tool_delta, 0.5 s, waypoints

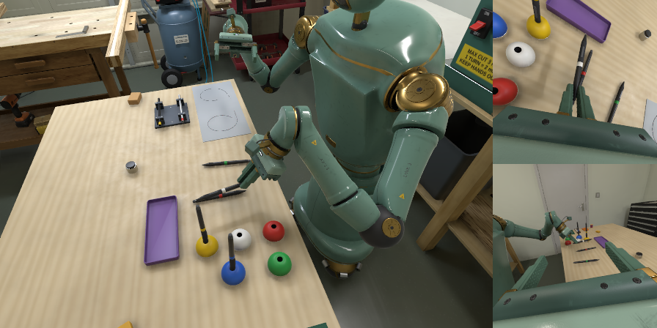R -52 409 900, 3 7 -100, -99 -13 -4, 110. L -31 563 502, -58 81 -9, -38 -17 91, 9. Camera 635, -3 70 71, 100 4 0

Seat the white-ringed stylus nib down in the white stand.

R500500500 L513503490493500457491
